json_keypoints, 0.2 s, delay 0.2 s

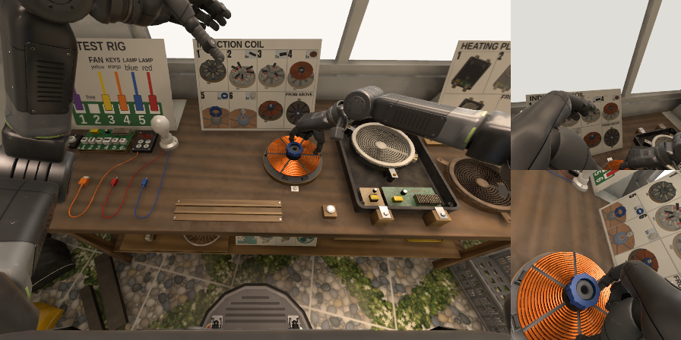R 550 -155 74, 0 0 -100, 55 84 0, 44, tips 15 8 124, 14 90 125, 7 43 74, -10 40 66, -21 39 59. L 492 60 422, 9 -73 -68, -99 1 -14, 96, tips 15 12 123, 21 -106 124, 4 -106 125, -13 -107 122, -28 -104 102. Base. Head 0 52. Camera 84 0 585, 59 0 -81, 0 -100 0
{"right": {"points": [550.2, -155.2, 194.2, 532.5, -182.2, 74.3, 567.6, -128.6, 74.2], "thumb": [15.3, 7.8, 124.4], "index": [14.5, 90.4, 124.7], "middle": [6.5, 43.3, 74.2], "ring": [-9.8, 40.2, 65.7], "little": [-21.4, 39.2, 59.4]}, "left": {"points": [480.7, 147.3, 502.8, 434.3, 60.1, 413.3, 549.2, 59.3, 429.7], "thumb": [15.0, 12.0, 123.1], "index": [21.1, -105.6, 124.2], "middle": [4.0, -106.2, 125.3], "ring": [-12.6, -106.9, 121.5], "little": [-28.1, -104.4, 102.2]}, "base": [0.0, 0.0, 0.000], "head": [0.000, 0.907]}

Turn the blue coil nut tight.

{"right": {"points": [527.1, -186.4, 192.4, 512.7, -213.4, 72.4, 541.0, -159.3, 72.4], "thumb": [15.3, 7.9, 124.4], "index": [14.6, 83.5, 125.4], "middle": [6.6, 43.3, 74.3], "ring": [-9.8, 40.3, 65.8], "little": [-21.0, 39.0, 59.5]}, "left": {"points": [480.5, 146.4, 502.9, 434.3, 59.3, 413.3, 549.1, 58.5, 429.9]}, "base": [-0.1, 0.2, 0.000]}
